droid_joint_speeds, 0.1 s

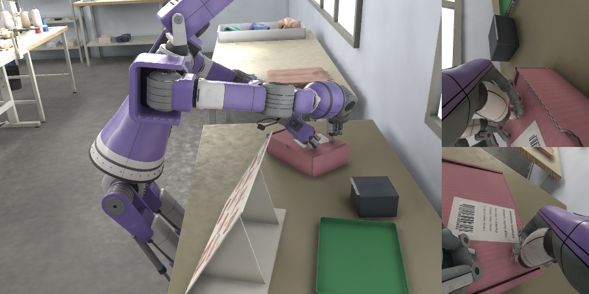R joints 107 1 -101 43 121 -53 -51, 592 90 885, -3 -5 -100, 15 99 -6, 0, tips 16 58 114, 21 42 64, 6 40 64, -10 38 59. L joints 76 38 -75 117 14 -65 4, 524 57 887, 59 33 -74, -44 89 5, 0, tips 7 -43 124, 21 -40 117, 6 -44 68, -10 -41 60. Torso joints 438. Base. Camera 246 -1370 1579, -3 90 -43, 100 1 -5

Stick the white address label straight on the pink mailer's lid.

[-0.02, 0.00, 0.01, -0.03, 0.00, 0.00, -0.03, 1.00, 0.013, 0.003, -0.007, 0.000, 0.000, 0.000, 0.000, 0.000, 0.000, 0.000, 0.000, 0.000, 0.00, 0.00, 0.00, 0.00, 0.00, 0.00, 0.00, 1.00, 0.000, 0.000, 0.000, 0.000, 0.000, 0.000, 0.000, 0.000, 0.000, 0.000, 0.000, 0.000, 0.000, 0.000, 0.000, 0.00]
